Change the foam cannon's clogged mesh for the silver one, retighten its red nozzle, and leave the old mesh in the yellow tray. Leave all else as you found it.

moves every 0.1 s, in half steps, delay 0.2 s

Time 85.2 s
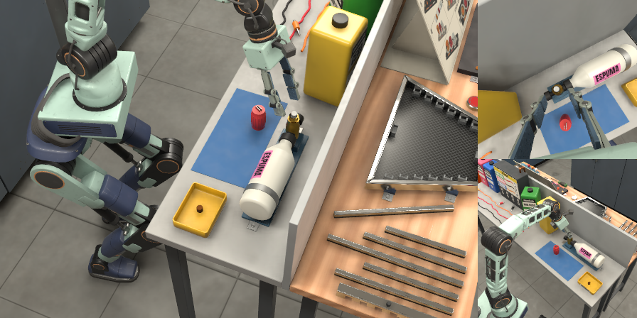C554 R530783503531593479443500418053e424700536

R456532536518498526500
R460532530516498526500
R475530520512500518500e520508478
R490524509507500509500e514506482
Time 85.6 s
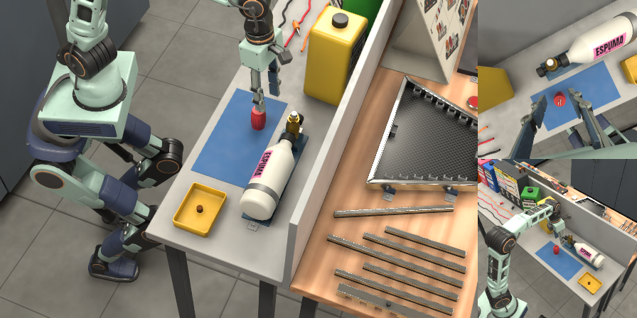C554 R519789511512599492444500417053e427701534

R495514502e508504490
hold
hold
R500500500
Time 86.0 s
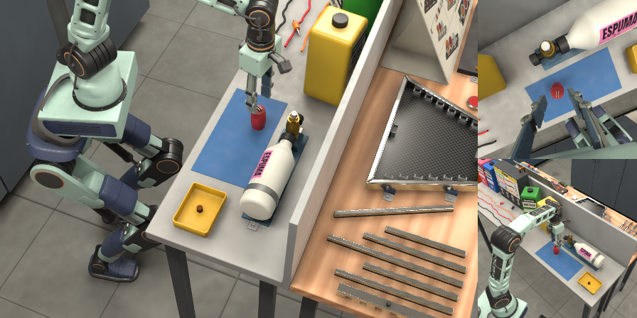C554 R514795515500600500445500416053e430703531

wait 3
R500518500
R499538502
R500552500
R500556500
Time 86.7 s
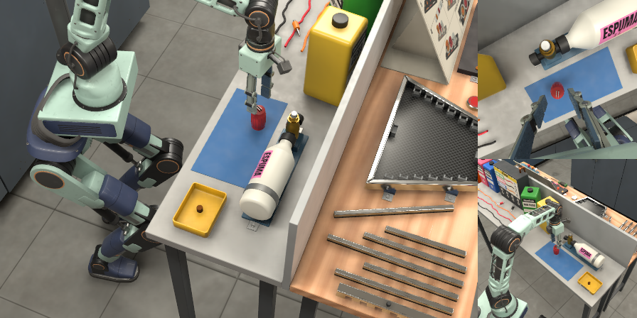C554 R514796515501600500445500416053e430703531

R500550500
R499538502501500503500
R500520500
hold
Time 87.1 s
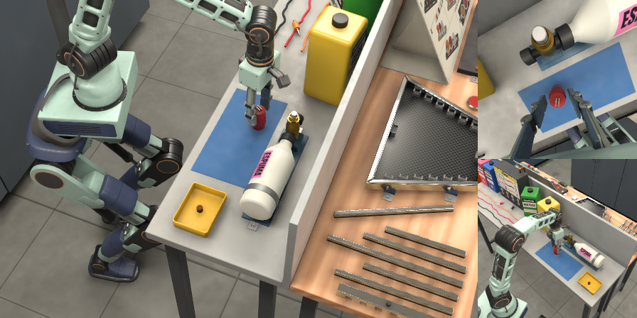C554 R514808515500600500445500417053e434704528

hold
hold
hold
R500500500500500500460
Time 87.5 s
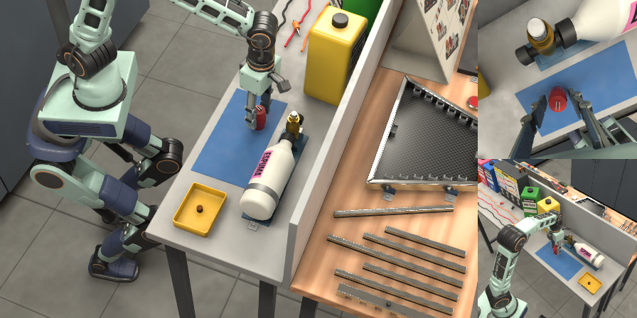C554 R514810515499600500445500416053e435705527

R500500500500500500460
R500500500500500500460
R500500500500500500460
R500500500500500500462
hold
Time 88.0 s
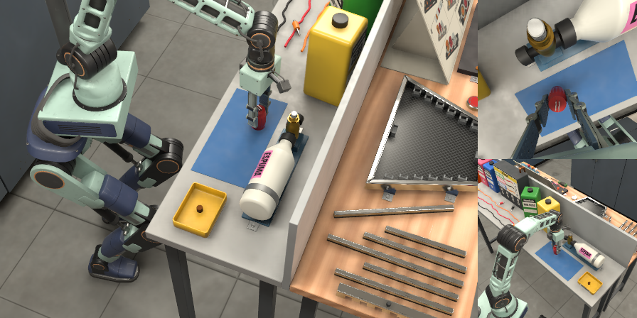C554 R514810515499600500445500417037e435705527

hold
hold
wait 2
R500482500
R501460498
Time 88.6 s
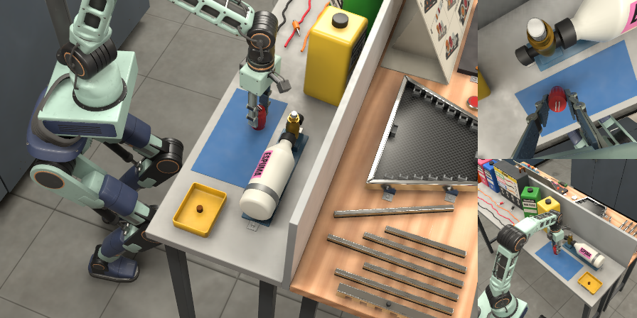C554 R514810515499600500445500417037e435705527

R507432494
R515414489
R527408481
R537412472500500500500
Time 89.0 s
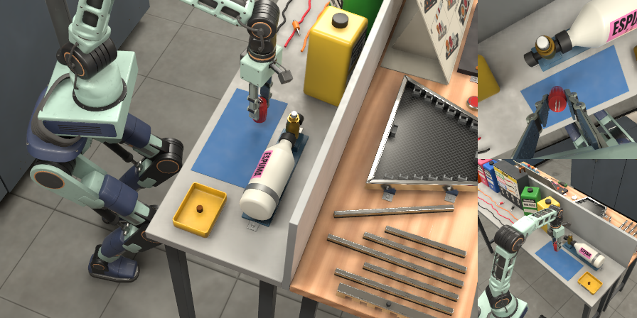C554 R514802514499600500445500416037e433704529

R547420463
R553430458
R562446451
R562466451
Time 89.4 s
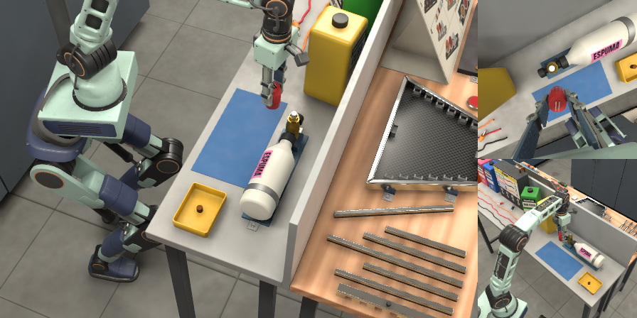C554 R523780508500600500445500416037e437706526

R543498467
R521518485
R506516496
R503508499
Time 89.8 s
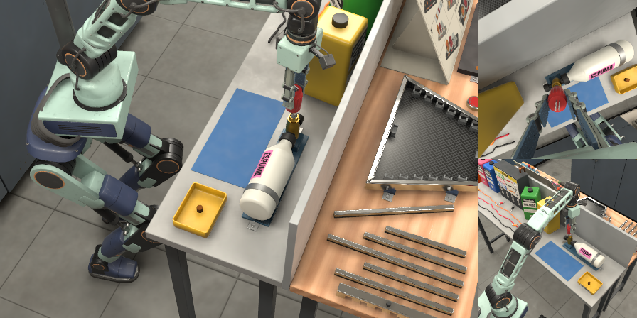C554 R534776499499600501445500416037e449714520

R501502498
hold
hold
hold
hold
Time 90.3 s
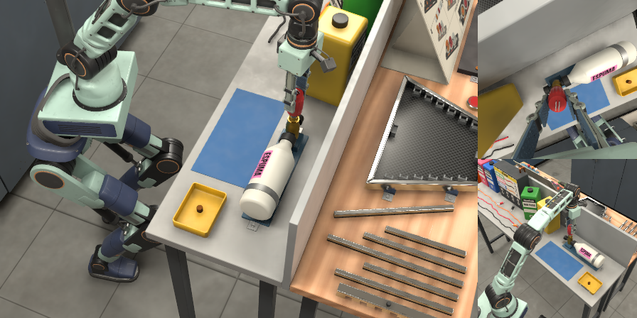C554 R535777499500600501445500416037e450715519

R500510500
R500520500
R498522499
R498520499
R500518500
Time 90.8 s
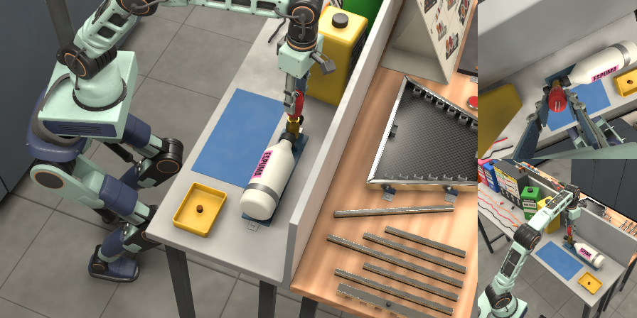C554 R535779499500600501445500416037e450715519

R500516500
hold
hold
R501506498498516499500
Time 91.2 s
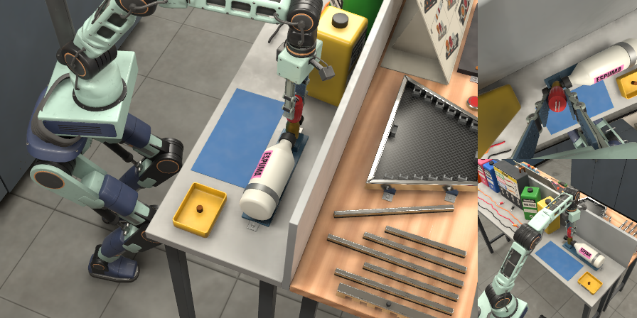C554 R535783499500600501445500416037e449714519

R501506498498536499500
R501506498498568499500
R501506498498596499500
R499506497498606499500
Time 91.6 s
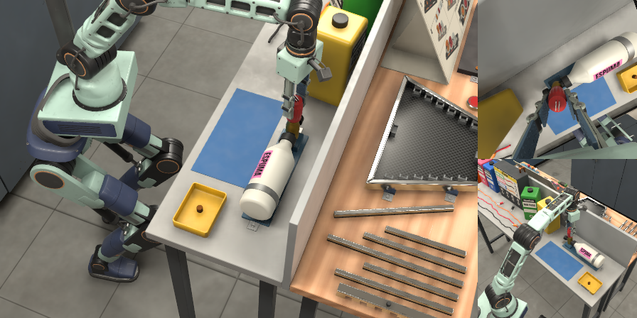C554 R535783499500600500438500421037e450714519

R499506497498608499500
R499506497496608499500
R499506497496610499500
R499506497498610499500
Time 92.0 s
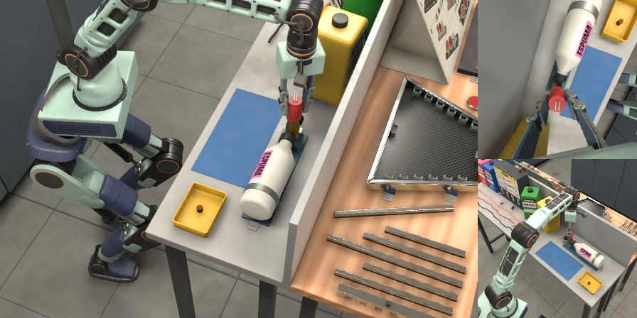C554 R535783499500600501401500489037e451714522

R497506497498608499500
R496506499496608499500
R496506499496608499500
R496506499496610499500
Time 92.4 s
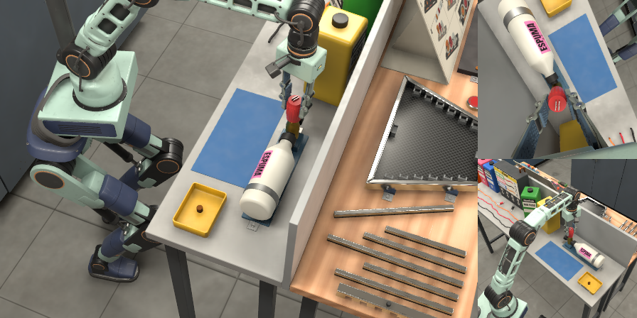C554 R535783499499600501425499566037e452714526

R496506499496610499500
R496506499494608500500
R496506500494608500500
R496506500496610500500
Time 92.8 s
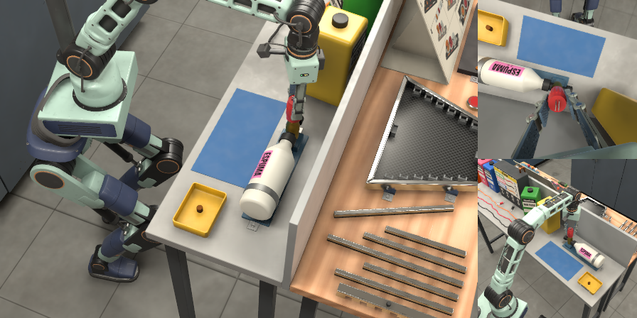C554 R535784498500600502498498600037e453714529

R496504500496608500500
R497504501497610503500
R497504501497610503500
R497504501497608501500
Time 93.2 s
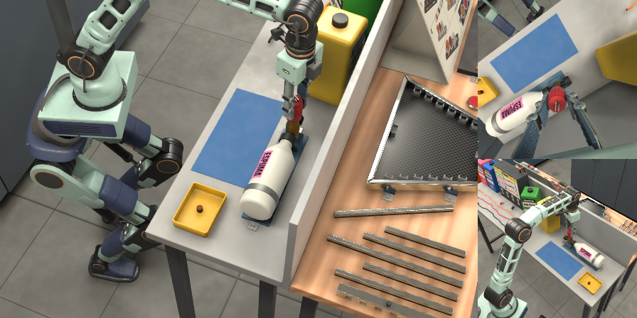C554 R535784498501600501572498570037e453713532

R497504501497608501500
R497504501499608502500
R499504502499610502500
R499504502497610501500
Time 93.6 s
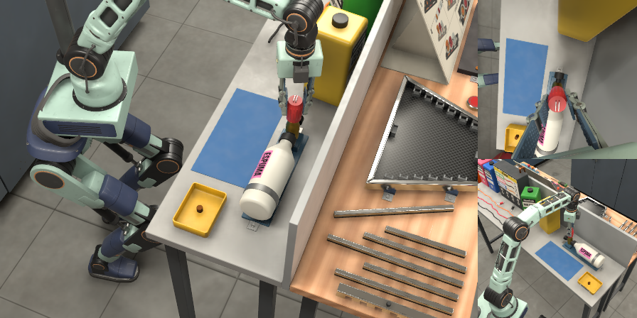C554 R535784498501600500600499495037e455714536

R499504502498610499500
R499504502498608499500
R500504500498608499500
R500504500498608499500
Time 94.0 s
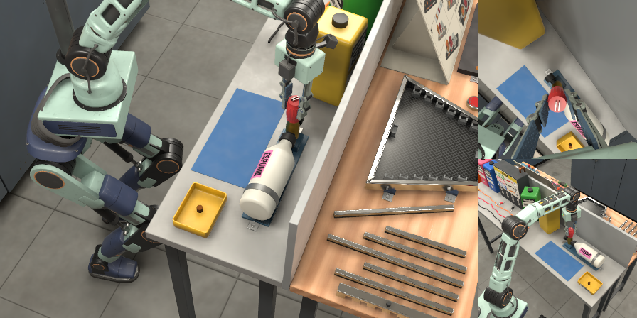C554 R535784498500600500563500423036e457715539

R500504500496600499500
R500504500496564499500
hold
R500504500498504499500
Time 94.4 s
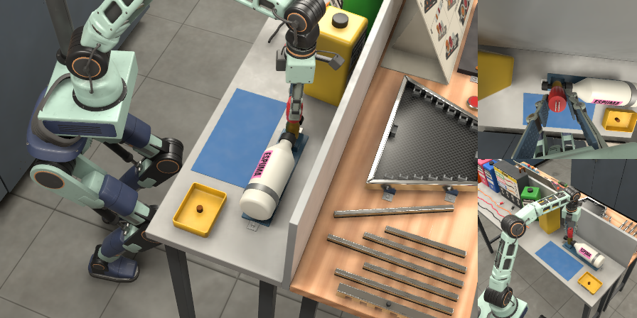C554 R535784498499600501498501400036e459716542

hold
R500504500497500501500
hold
R500504500497498501511
R500504500497494501500
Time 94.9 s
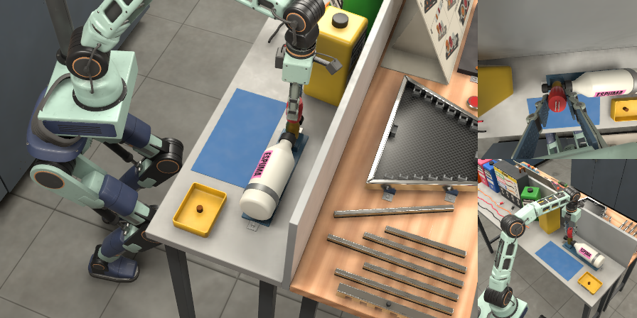C554 R535784498500600501479501402036e459716543

R500504500497482501500
R500500500500448500500
R500498500500414500500
R500498500499400502500
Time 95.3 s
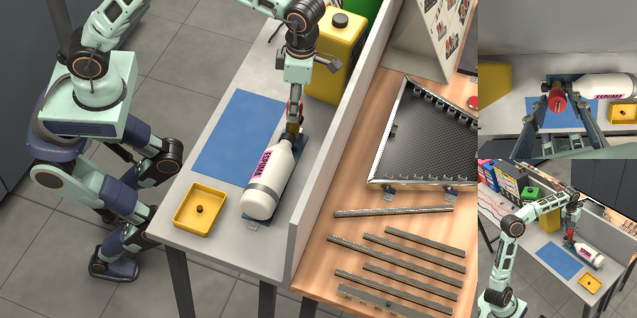C554 R535785498500600500491500400048e459716543

R500500500501400503500
R501500498502398501500
R501500498502398501500
R500498500501398503500
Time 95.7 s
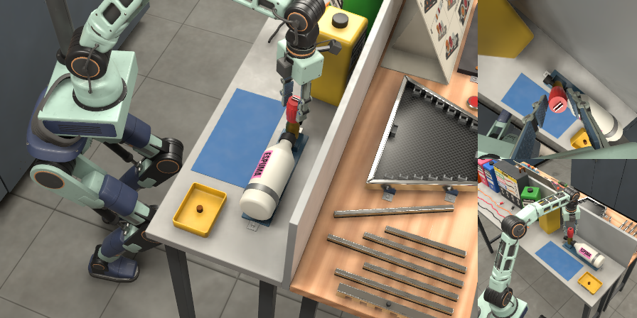C554 R535785498499600500561500421048e457715540

R500500500501398503500
R500500500502396501500
R500498500502398501500
R500500500502398501500
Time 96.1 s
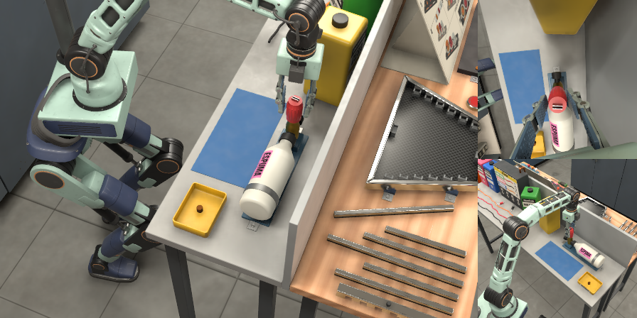C554 R535784498499600500598501478048e456714536

R500500500502396501500
R500500500499398502500
R499500502499400502500
R499500502501396503500
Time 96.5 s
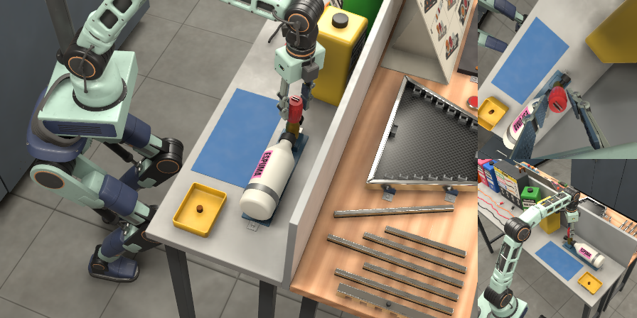C554 R535784498500600500579500562048e454714533

R501500498502398501500
R500500500502398501500
R500498500501398503500
R500498500501398503500
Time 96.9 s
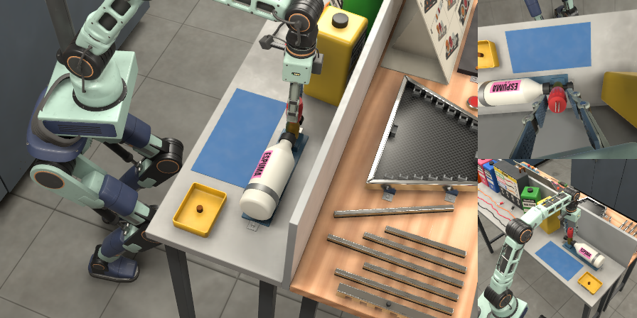C554 R535784498500600500512500599048e453713530

R500500500501398503500
R500500500502398501500
R500500500502398501500
R500500500502396501500
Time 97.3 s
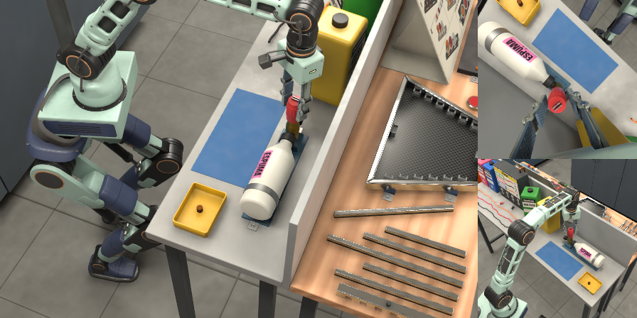C554 R535784499499600500438500579048e452713527

R500500500500398500500
R500500500500398500500
R500500500501402503500
R500500500501440503500
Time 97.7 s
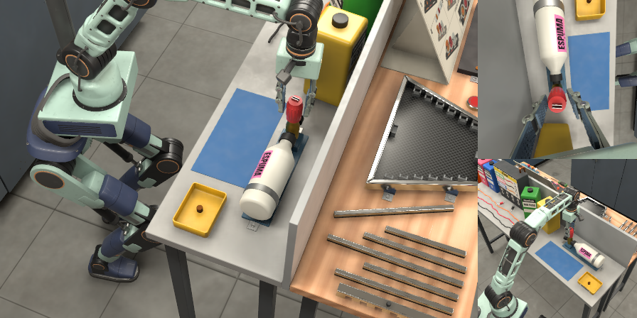C554 R535784498500600500401500512048e451713524

hold
hold
hold
R500500500500506500460
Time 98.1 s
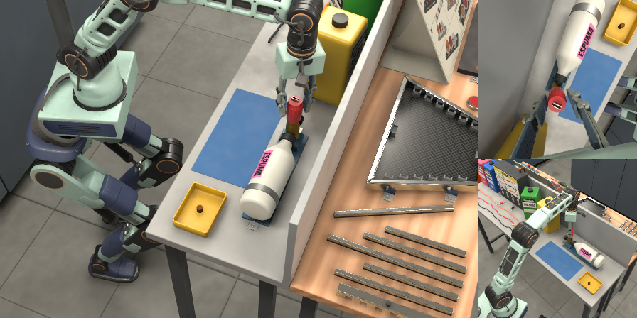C554 R535783499499600500403500476048e450714522

R500500500500518500460
R500502500498552499460
R498502499498588499462
R498502499498602499500
